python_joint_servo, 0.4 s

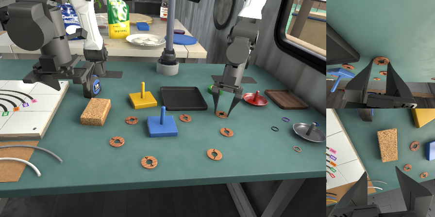R joints 0 25 74 81 87 2, 399 -292 118, -1 5 -100, 4 100 5, 75. L joints 27 2 130 21 90 1, 347 154 14, 41 -20 -89, 45 90 0, 39. Camera 904 -108 391, -83 10 -55, 7 100 7
right.servo_j([-0.005, 0.442, 1.299, 1.409, 1.520, 0.033])
right.gripper.move(0.075)
left.servo_j([0.474, 0.026, 2.270, 0.373, 1.578, 0.011])
left.gripper.move(0.039)

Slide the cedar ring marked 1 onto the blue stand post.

left.servo_j([0.501, 0.007, 2.101, 0.641, 1.587, 0.023])
left.gripper.move(0.029)
